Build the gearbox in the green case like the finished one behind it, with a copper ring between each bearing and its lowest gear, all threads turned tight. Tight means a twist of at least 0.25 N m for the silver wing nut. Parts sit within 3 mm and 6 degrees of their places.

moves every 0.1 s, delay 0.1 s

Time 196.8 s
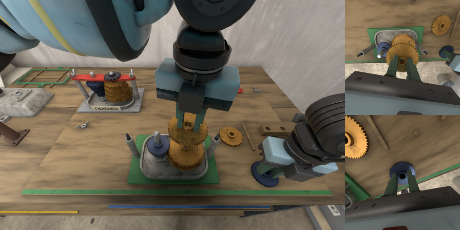C549 R566597278500600500597500474024e637539252 L509559290500600500597500474023e433515290 E500549

hold
hold
L501500500
L501502500
L501505500
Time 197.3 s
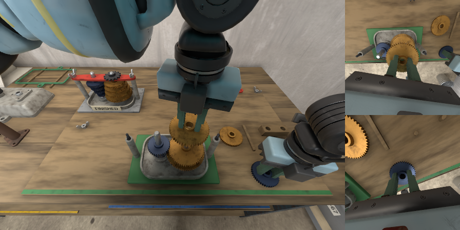C549 R566597278500600500597500474024e638539252 L510559290500600500597500474023e434515291 E500549

L500508500
L500509500
L500508500
L500504500
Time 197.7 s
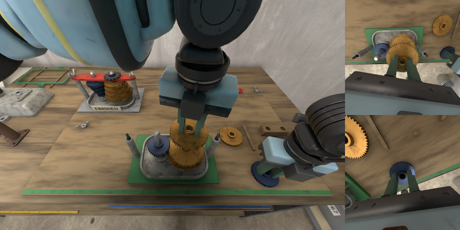C549 R566597278500600500597500474024e638539252 L510563290500600500597500474023e434517291 E500549

L500501500
L500499500
hold
L500499500
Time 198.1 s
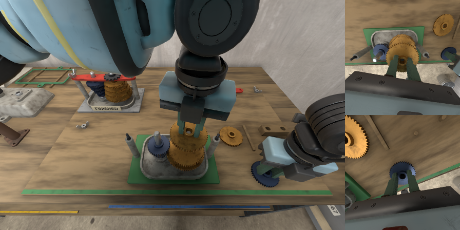C549 R566597278500600500597500474024e638539252 L510564290500600500597500474023e434518292 E500549

L500504500
L500510500
L500518500
L500523500
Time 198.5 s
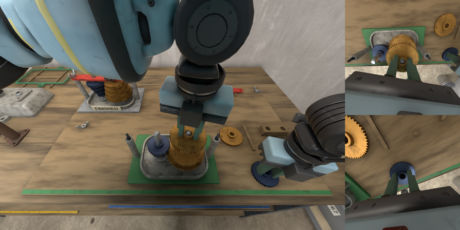C549 R566597278500600500597500474024e638539252 L510568290500600500597500474023e434519292 E500549

L499522500
L500515500e499507502
L500510500e498504501
L500507500e500501500
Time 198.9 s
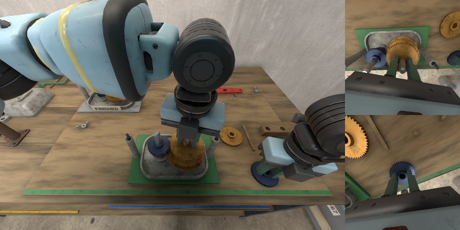C549 R566597278500600500597500474024e638539252 L510577290500600500597500474023e433525294 E500549

L500503500
hold
hold
L500501500500500500511
R501500500 L500499500
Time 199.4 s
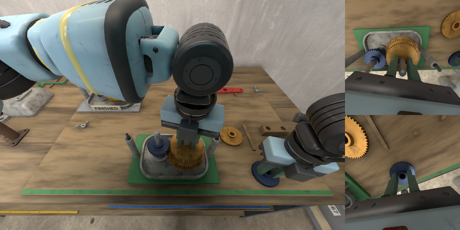C549 R566596278500600500597500474024e638539252 L510578290500600500597500474023e433524293 E500549

R501492500 L500496500
R501481500 L500492500
R500463501 L500481500
R498448501e495477502 L499468500500498500500
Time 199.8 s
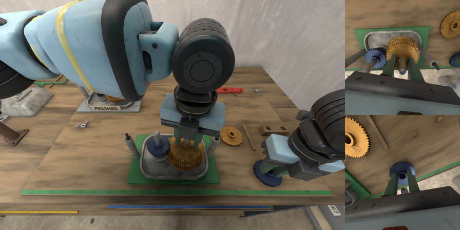C549 R566592278500600500597500474024e638538251 L509576290500600500597500474034e433523293 E500549

R490442502e490471510 L495455502500496500500
R480444503e482469520 L487451505500494500504
R466454506e471469532 L470470510500490500500
R453467508e461469539 L453496515500487500500
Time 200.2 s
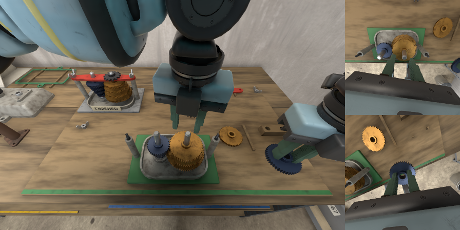C549 R561569279500600500597501474024e633527255 L507558291500600500598500479038e431514290 E500549

R443481510e452472542 L445513518500486500503
R440491510e448478540 L445520518500487500505
R440496510e446484536 L447522517500488501500
R440497510e443485530 L447521517500488501503
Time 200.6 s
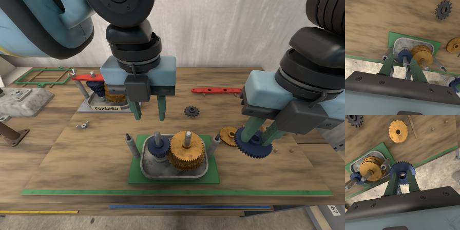C549 R538559283500600500597500474024e614515273 L485561298501600500600499499043e410518286 E500549

R439498510e443488525 L446521517500487500500
R440498510e442491520 L446521517500487500500
R441499510e442494516 L447521517500487500500
R445500510e446496511 L447521517500487500505
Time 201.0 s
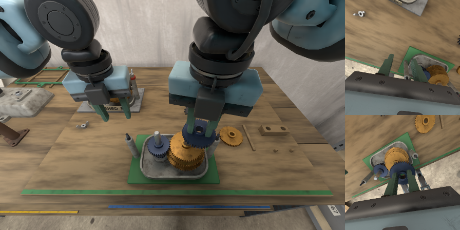C549 R512558287500600500597500474024e588509285 L461570306500600500598500519046e390526278 E500549

R459502507e460499506 L447521518500487501500
R475504505e476501503 L447522518500487501500
R490503503 L450522517500488500500
L454521515501489500503
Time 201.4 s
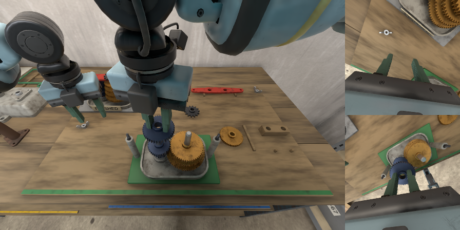C549 R493559290500600500597500474024e570508288 L437580313500600500592500538051e376533268 E500549

L467519510501492501500
L482515506500495501500
L494509503500498500500
hold
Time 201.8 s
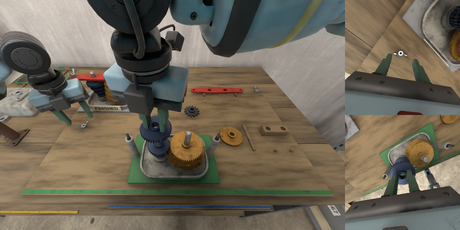C549 R492559291500600500597500474024e569508288 L422589318500600500587500549054e371538262 E500549

hold
hold
hold
R500500500
R499502501
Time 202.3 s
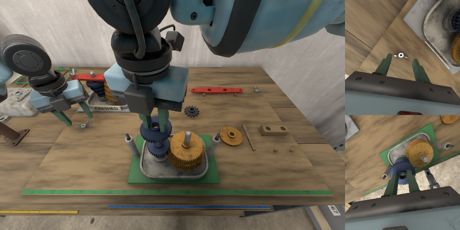C549 R493559291500600500597500474024e569508288 L422589318500600500587500550054e370538261 E500549

R499506501
R500508500
R500509499
R500509500
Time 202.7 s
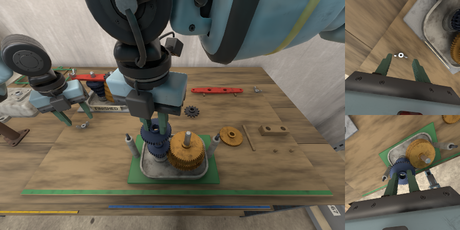C549 R492562291500600500597500474024e569510289 L422589318500600500587500550054e370538261 E500549

R500505500
hold
hold
R500506500
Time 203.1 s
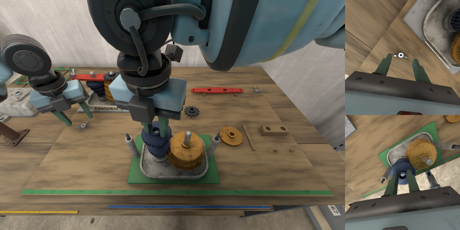C549 R492564291500600500597500474024e569511289 L422589318500600500587500550054e370538261 E500549

R500512500
R501516499
R501517499
R500514500
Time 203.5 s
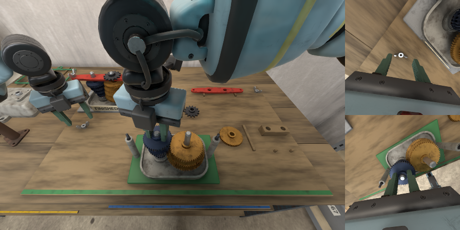C549 R493570291500600501597500474024e569513290 L422589318500600500587500550054e370538261 E500549

R500509500
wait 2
R500500500
hold
R500501500500500500510
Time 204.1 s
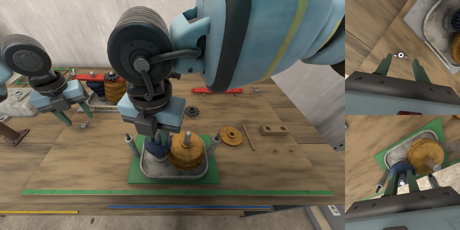C549 R493574291500600501597500474024e569516291 L422589318500600500587500550054e370538261 E500549

R500500500
hold
hold
R500499500
R500497500
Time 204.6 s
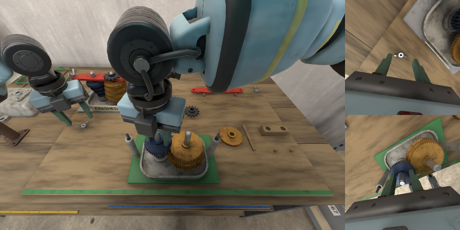C549 R493574291500600501597500474034e569516291 L422589318500600500587500550054e370538261 E500549

R500493500
R500483500
R502472501e502485494
R511463504e510481491
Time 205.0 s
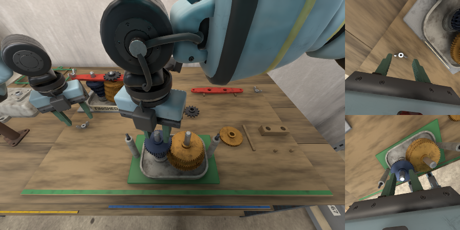C549 R493568291500600501597500474034e569514290 L422589318500600500587500550054e370538261 E500549

R522461507e520483490
R536480512e533496493
R546505515e543510496 L500499500
R548523516e545518496
